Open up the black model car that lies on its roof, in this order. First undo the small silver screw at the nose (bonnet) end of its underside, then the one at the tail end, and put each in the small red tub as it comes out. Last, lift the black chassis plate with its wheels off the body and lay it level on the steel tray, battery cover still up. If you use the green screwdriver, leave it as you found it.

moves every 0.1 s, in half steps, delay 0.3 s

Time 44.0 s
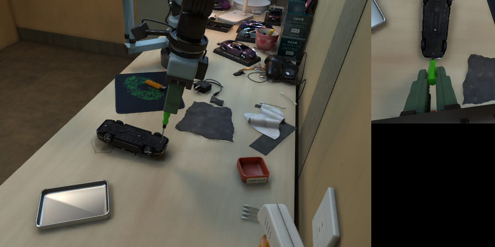C537 R495585379481598506516497599014

R500498500474630508500
R498498500474628508500
R498500500474630508500
R498500502474628508500
R498500502474632508500
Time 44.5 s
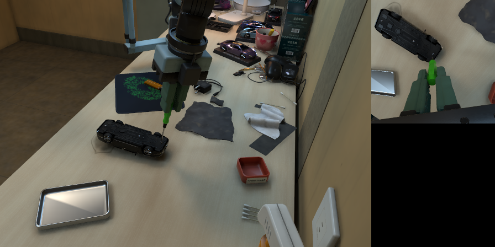C537 R495585379481598506594516531014

R498498502474628508500
R500500502476618508500
R500500502481600507500
R500500500487564504500
hold
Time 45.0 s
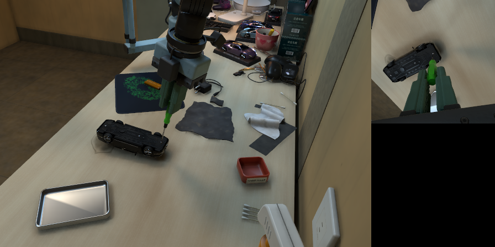C537 R494585379481598506571518432014

hold
hold
R500502500
R502504500
R502508500
R504512499500498500500
